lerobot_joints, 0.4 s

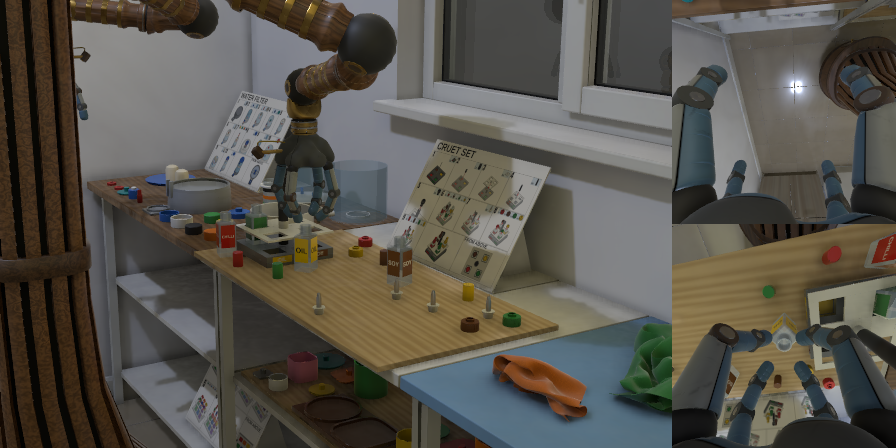R joints 43 69 -119 117 57 -76 49, 487 -103 151, 0 -1 -100, 82 58 0, 53, tips 0 -36 179, 36 0 179, 0 36 178, -36 0 179. L joints 21 68 101 130 -66 -97 -21, 111 655 309, 0 0 -100, 66 -75 0, 195, tips 0 110 179, 110 0 179, 0 -110 179, -110 0 179. Torso joints 559. Base. Camera -548 -2062 698, 48 84 -25, 87 -49 0
{"right_j1.pos": 42.7, "right_j2.pos": 68.7, "right_j3.pos": -119.1, "right_j4.pos": 116.9, "right_j5.pos": 56.6, "right_j6.pos": -76.3, "right_j7.pos": 48.6, "right_grip.pos": 27, "right_thumb_x.pos": 0.0, "right_thumb_y.pos": -36.5, "right_thumb_z.pos": 178.6, "right_index_x.pos": 36.2, "right_index_y.pos": 0.3, "right_index_z.pos": 179.0, "right_middle_x.pos": -0.1, "right_middle_y.pos": 36.2, "right_middle_z.pos": 178.5, "right_ring_x.pos": -36.3, "right_ring_y.pos": 0.2, "right_ring_z.pos": 178.8, "left_j1.pos": 20.6, "left_j2.pos": 68.0, "left_j3.pos": 100.5, "left_j4.pos": 130.5, "left_j5.pos": -66.3, "left_j6.pos": -96.5, "left_j7.pos": -20.5, "left_grip.pos": 100, "left_thumb_x.pos": 0.0, "left_thumb_y.pos": 109.7, "left_thumb_z.pos": 178.9, "left_index_x.pos": 109.7, "left_index_y.pos": 0.0, "left_index_z.pos": 178.9, "left_middle_x.pos": 0.0, "left_middle_y.pos": -109.8, "left_middle_z.pos": 178.8, "left_ring_x.pos": -109.8, "left_ring_y.pos": 0.0, "left_ring_z.pos": 178.8, "t1.pos": 558.9, "forward.pos": 0.0, "left.pos": 0.0, "turn_left.pos": 0.0}

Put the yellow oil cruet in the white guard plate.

{"right_j1.pos": 42.7, "right_j2.pos": 68.0, "right_j3.pos": -119.7, "right_j4.pos": 116.0, "right_j5.pos": 55.8, "right_j6.pos": -75.8, "right_j7.pos": 48.4, "right_grip.pos": 27, "right_thumb_x.pos": 0.0, "right_thumb_y.pos": -36.5, "right_thumb_z.pos": 178.7, "right_index_x.pos": 36.5, "right_index_y.pos": 0.3, "right_index_z.pos": 178.2, "right_middle_x.pos": -0.1, "right_middle_y.pos": 35.9, "right_middle_z.pos": 178.3, "right_ring_x.pos": -36.0, "right_ring_y.pos": 0.2, "right_ring_z.pos": 178.5, "left_j1.pos": 20.6, "left_j2.pos": 68.0, "left_j3.pos": 100.5, "left_j4.pos": 130.5, "left_j5.pos": -66.3, "left_j6.pos": -96.5, "left_j7.pos": -20.5, "left_grip.pos": 100, "left_thumb_x.pos": 0.0, "left_thumb_y.pos": 109.7, "left_thumb_z.pos": 178.9, "left_index_x.pos": 109.7, "left_index_y.pos": 0.0, "left_index_z.pos": 178.9, "left_middle_x.pos": 0.0, "left_middle_y.pos": -109.8, "left_middle_z.pos": 178.8, "left_ring_x.pos": -109.8, "left_ring_y.pos": 0.0, "left_ring_z.pos": 178.8, "t1.pos": 558.8, "forward.pos": 0.0, "left.pos": 0.0, "turn_left.pos": 0.0}
